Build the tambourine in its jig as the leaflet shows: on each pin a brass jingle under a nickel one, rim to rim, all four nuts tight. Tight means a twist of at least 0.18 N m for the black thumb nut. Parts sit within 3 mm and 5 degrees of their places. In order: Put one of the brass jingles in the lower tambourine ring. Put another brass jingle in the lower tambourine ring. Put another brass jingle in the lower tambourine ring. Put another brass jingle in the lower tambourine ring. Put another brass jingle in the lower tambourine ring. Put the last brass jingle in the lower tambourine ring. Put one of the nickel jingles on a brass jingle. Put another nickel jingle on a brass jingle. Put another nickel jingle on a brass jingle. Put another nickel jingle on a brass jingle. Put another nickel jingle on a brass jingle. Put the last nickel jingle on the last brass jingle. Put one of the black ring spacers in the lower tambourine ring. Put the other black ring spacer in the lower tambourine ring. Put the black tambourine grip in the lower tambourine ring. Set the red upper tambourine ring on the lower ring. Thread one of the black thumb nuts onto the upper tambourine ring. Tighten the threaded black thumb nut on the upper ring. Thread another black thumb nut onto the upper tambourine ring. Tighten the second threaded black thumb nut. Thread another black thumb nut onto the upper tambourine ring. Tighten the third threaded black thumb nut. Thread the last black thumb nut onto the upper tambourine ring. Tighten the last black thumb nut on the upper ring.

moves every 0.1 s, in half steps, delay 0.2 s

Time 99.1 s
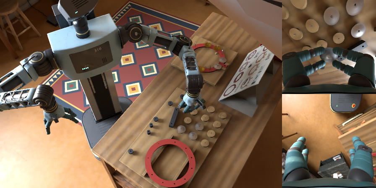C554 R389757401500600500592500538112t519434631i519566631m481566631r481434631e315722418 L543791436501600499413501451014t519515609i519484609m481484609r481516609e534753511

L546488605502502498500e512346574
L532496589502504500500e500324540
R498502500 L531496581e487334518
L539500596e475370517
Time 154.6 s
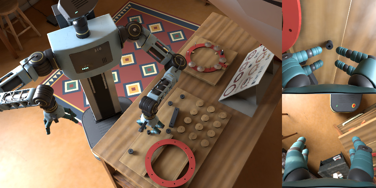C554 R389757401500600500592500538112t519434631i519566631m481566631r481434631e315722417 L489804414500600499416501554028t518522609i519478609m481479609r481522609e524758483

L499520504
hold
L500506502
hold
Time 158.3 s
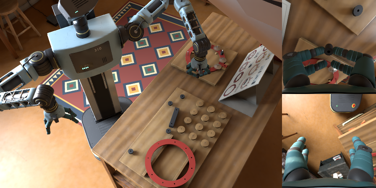C554 R389757401500600500592500538112t519434631i519566631m481566631r481434631e315722417 L559789489500600499400500506013t519514609i519485609m481489608r481512608e523699550

L589516601502482498500i500502499m500499501r500501501
L573522585502486498500
L547520555502490498500i500501499
Lm500499500r500501500
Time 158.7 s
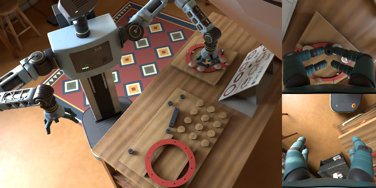C554 R389757401500600500592500538112t519434631i519566631m481566631r481434631e315722417 L575790506500600499400500495013t519515609i519485609m481488608r481512608e521699553

L507506511
hold
Li500502499
hold
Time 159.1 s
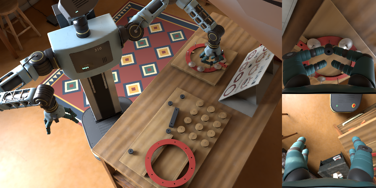C554 R389757401500600500592500538112t519434631i519566631m481566631r481434631e315722417 L579792511500600500400500492014t519514609i519484609m481487609r481513609e522700552

Li500503498m500501499r500499499
hold
hold
L496500501t500498499
hold
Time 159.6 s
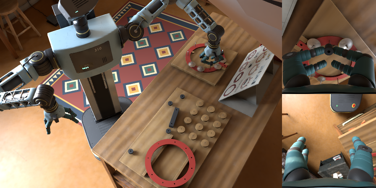C554 R389757401500600500592500538112t519434631i519566631m481566631r481434631e315722417 L579793511501600500400501492013t519514609i519485609m481487608r481513608e522700552

L496500501
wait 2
L496506501
L495510503i500502499
L495518503
L497526504
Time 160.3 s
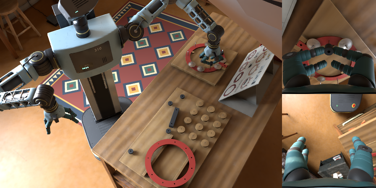C554 R389757401500600500592500538112t519434631i519566631m481566631r481434631e315722417 L579793511501600500400501492013t519514609i519485609m481488608r481513608e522700552

L498538502
L498548502
L498548502
L498542502
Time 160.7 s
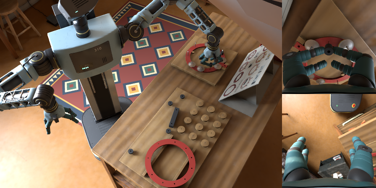C554 R389757401500600500592500538112t519434631i519566631m481566631r481434631e315722417 L579796511500600500400500492013t519514609i519485609m481488608r481513608e523701551

L498528502
L497518504
hold
hold
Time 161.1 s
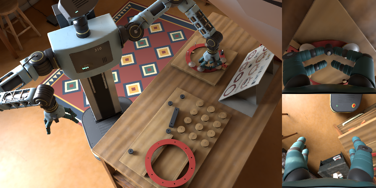C554 R389757401500600500592500538112t519434631i519566631m481566631r481434631e315722417 L579803511500600500400500492013t519514609i519485609m481488608r481513608e526704550

hold
hold
Lt500499499i500501499
Lt500500501i500501500
Lt500502500i500498500m500498500r500502500
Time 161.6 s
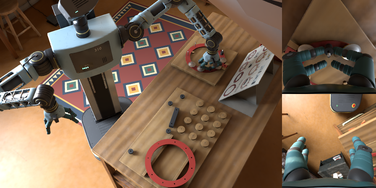C554 R389757401500600500592500538112t519434631i519566631m481566631r481434631e315722417 L579804511501600500400501492013t519514609i519485609m481488608r481513608e526704550

Lt500505500i500496500m500495500r500505500
Lt500511500i500490501m500489501r500511501
Lm500489501r500510501
Li500494500m500492501r500508501
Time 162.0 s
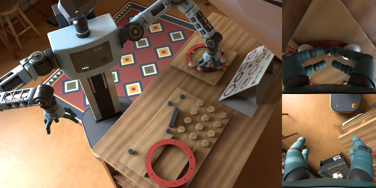C554 R389757401500600500592500538112t519434631i519566631m481566631r481434631e315722417 L579804511501600500400501492019t519518609i519482609m481485608r481516608e526704550

Lm500496501r500504501
Lm500498501
hold
L498484502
L498456502
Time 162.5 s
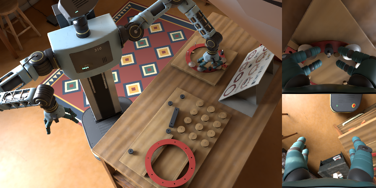C554 R389757401500600500592500538112t519434631i519566631m481566631r481434631e315722417 L579804511501600500400501492034t519526610i519475609m481475609r481525609e526704550

L487430488498504500500e488488511
L469418463498508500500
L448428434500512500500
L432450410500516500500
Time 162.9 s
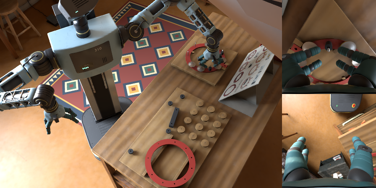C554 R389757401500600500592500538112t519434631i519566631m481566631r481434631e315722417 L578797510501600500400501493034t519526610i519475609m481475610r481525609e524702551

L420474394500516500500
L415490387500518500500
L411498385500518502500
L411500385500518502500
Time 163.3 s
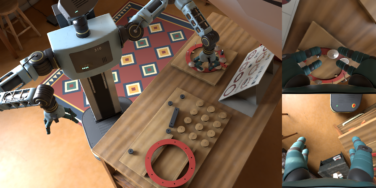C554 R389757401500600500592500538112t519434631i519566631m481566631r481434631e315722417 L568789496501600500400501500034t519526610i519475609m481475610r481525609e522699552

L411500383500518502500
L411500383498516500500
L411500383498516500500
L413500385498516500500
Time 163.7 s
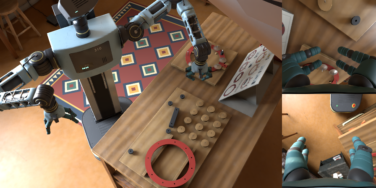C554 R389757401500600500592500538112t519434631i519566631m481566631r481434631e315722417 L555789478501600500401501510034t519526610i519475609m481475610r481525609e527703547

L413500385498518500500
L413502385498518500500
L413504385498518500500
L411508385498516500500
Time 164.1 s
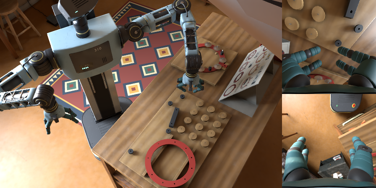C554 R389757401500600500592500538112t519434631i519566631m481566631r481434631e315722417 L542789459501600500402501519034t519526610i519475609m481475610r481525609e535715538

L413522387498516500500
L418540392498516500500e487616361
L430560410498516500500
L448574436498516500500
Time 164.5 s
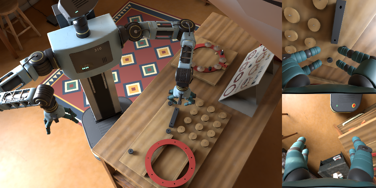C554 R389757401500600500592500538112t519434631i519566631m481566631r481434631e315722417 L529791441500600500404500528034t519526610i519475609m481475610r481525609e539736522

L469570463498512500500
L484548486498508500500
hold
hold
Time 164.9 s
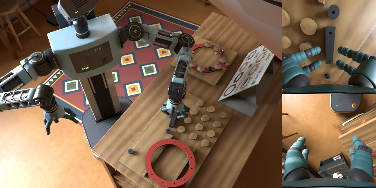C554 R389757400500600500593500538112t519434631i519566631m481566631r481434631e315722417 L521801430500600500406500535034t519526610i519475609m481475610r481525609e536747508

hold
hold
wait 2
L501502504
hold
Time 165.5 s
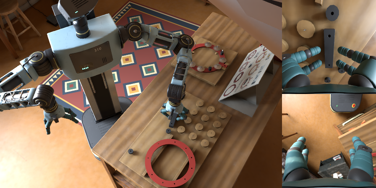C554 R389757401500600500592500538112t519434631i519566631m481566631r481434631e315722417 L520803430500600499407501536034t519526610i519475609m481475610r481525609e536748507

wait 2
L499512504
L499524506
L499534506
L499536504
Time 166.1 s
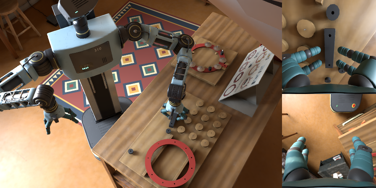C554 R389757401500600500592500538112t519434631i519566631m481566631r481434631e315722417 L521803430500600499407501536034t519526610i519475609m481475610r481525609e536748508

L499530504
L497520504
L497512504
hold
